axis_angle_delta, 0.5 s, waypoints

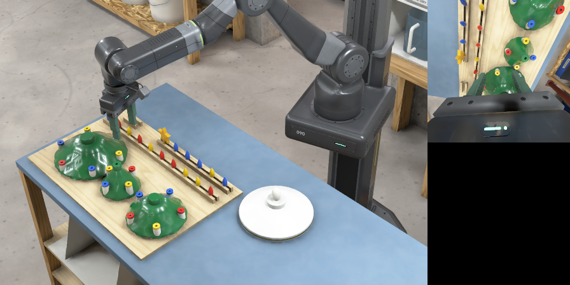R 593 -399 157, 0 0 -100, 100 -2 0, 60. Base. Camera 1756 582 1298, -67 -41 -63, -49 87 -4

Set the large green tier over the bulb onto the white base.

position: 0.8 -12.7 -2.7; rotation: 0.02 -0.01 1.00 11.5
base: 0.0 0.0 0.0
